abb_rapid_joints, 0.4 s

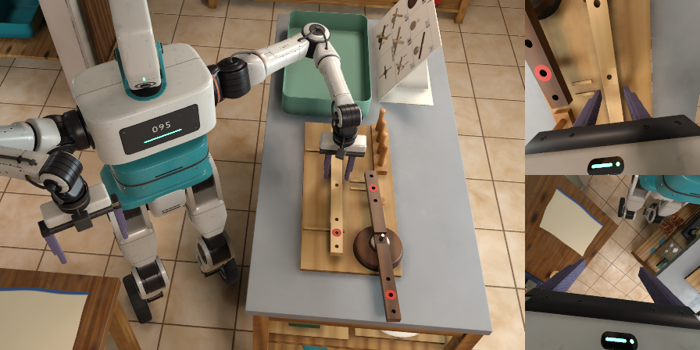R joints -25 132 52 110 131 -93 48, 364 -248 1164, 0 0 -100, 0 100 0, 128. L joints 107 108 -114 122 -98 86 -17, 272 479 890, 0 0 -100, -53 -84 1, 52. Torso joints 377. Base. Camera 1088 -214 2225, -54 29 -79, 46 89 1
T_ROB_R: MoveAbsJ [-25.1,131.8,52.1,109.7,131.3,-92.9,48.4], vmax, fine, tool0;
T_ROB_R: g_MoveTo 128.0;
T_ROB_L: MoveAbsJ [107.4,107.5,-114.3,121.9,-98.2,86.5,-16.6], vmax, fine, tool0;
T_ROB_L: g_MoveTo 52.4;
Set_torso [377.2];
Set_base [0.0,0.0,0.0];

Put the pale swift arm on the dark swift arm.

T_ROB_L: MoveAbsJ [106.7,107.5,-115.2,121.6,-98.9,84.7,-16.7], vmax, fine, tool0;
T_ROB_L: g_MoveTo 0.0;
Set_base [0.1,0.1,0.0];
